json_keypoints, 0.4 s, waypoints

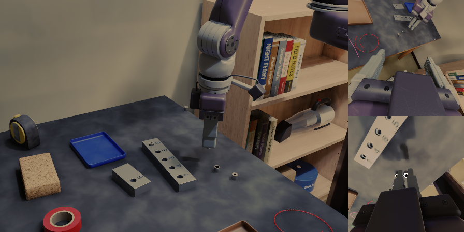R 502 -198 880, -2 0 -100, -79 -62 1, 11. L 362 64 1027, 42 -72 -55, -68 -65 33, 94. Camera 1071 252 1302, -63 -63 -46, -72 69 5
{"right": {"points": [504.2, -198.5, 999.7, 514.1, -188.8, 879.5, 489.8, -207.8, 879.9]}, "left": {"points": [311.8, 150.1, 1093.2, 323.3, 26.4, 1046.2, 401.0, 100.6, 1008.1]}}

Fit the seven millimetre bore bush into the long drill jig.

{"right": {"points": [590.9, -185.2, 999.2, 596.7, -178.9, 879.1, 580.4, -191.1, 879.4]}, "left": {"points": [312.5, 150.3, 1092.9, 324.0, 26.6, 1045.9, 401.7, 100.9, 1007.8]}}
